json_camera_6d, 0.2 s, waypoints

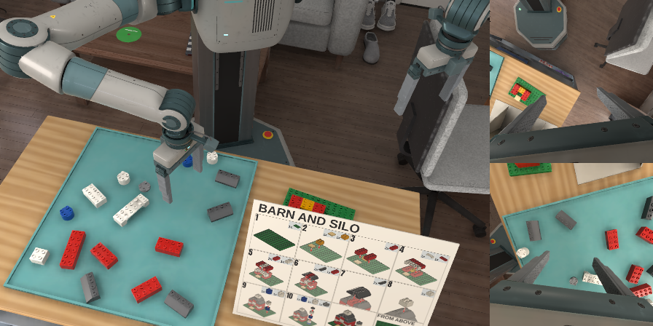R -157 49 1169, -5 62 79, -57 63 -53, 109. L 438 -152 1135, -6 61 79, 91 -29 29, 128. Base. Camera 1064, 6 -61 -79
{"right": {"position": [-0.157, 0.049, 1.169], "rotation": [0.819, 0.476, -0.321, -0.572, 0.627, -0.529], "gripper": 0.109}, "left": {"position": [0.438, -0.152, 1.135], "rotation": [-0.401, -0.736, 0.545, 0.914, -0.286, 0.287], "gripper": 0.128}, "base": [0.000, 0.000, 0.000]}

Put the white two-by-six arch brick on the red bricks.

{"right": {"position": [-0.224, 0.057, 1.159], "rotation": [0.790, 0.511, -0.339, -0.611, 0.603, -0.514], "gripper": 0.109}, "left": {"position": [0.438, -0.152, 1.135], "rotation": [-0.401, -0.736, 0.545, 0.914, -0.286, 0.286], "gripper": 0.128}, "base": [0.000, 0.000, 0.001]}
